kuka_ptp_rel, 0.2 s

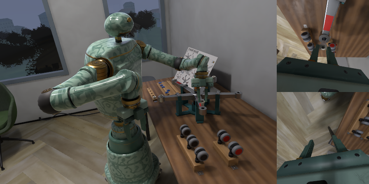R joints 86 89 -67 118 -128 122 -168, 370 -442 299, 0 0 -100, 42 91 0, 63. L joints 71 15 -57 85 100 -107 17, 549 9 220, 10 -36 -93, 97 26 0, 25. Torso joints 300. Base. Camera 684 -954 737, -44 80 -41, 90 42 -13

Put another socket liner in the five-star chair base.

R: PTP_REL {A1 -0.05, A2 -0.01, A3 -0.04, A4 0.00, A5 0.02, A6 -0.09, A7 0.06}
L: PTP_REL {A1 -0.93, A2 -0.41, A3 0.98, A4 -0.18, A5 -0.69, A6 -0.66, A7 -0.24}
L: GRIP(0.0)
